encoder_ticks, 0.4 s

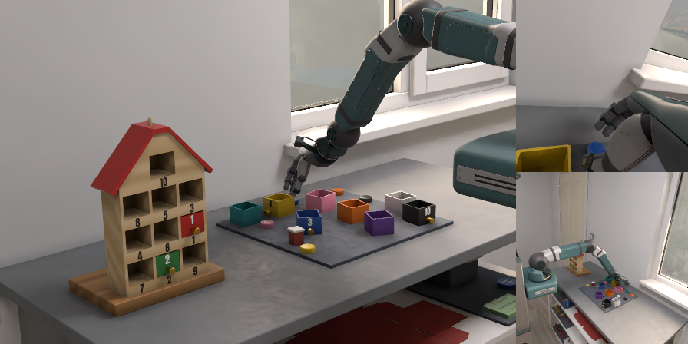R joints 3 73 71 -12 35, 802 -11 47, 30 33 -89, 85 -51 10, 38, tips 15 20 124, 21 73 125, 4 73 125. Torso joints 789. Base. Camera -755 1270 638, 77 -58 -26, -61 -79 -3
2086,2875,2850,1909,2450,38,15,20,124,21,73,125,4,73,125,789,0,0,2048

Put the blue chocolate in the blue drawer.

2086,2915,2814,1904,2451,28,15,25,124,21,67,126,4,68,125,789,0,0,2048
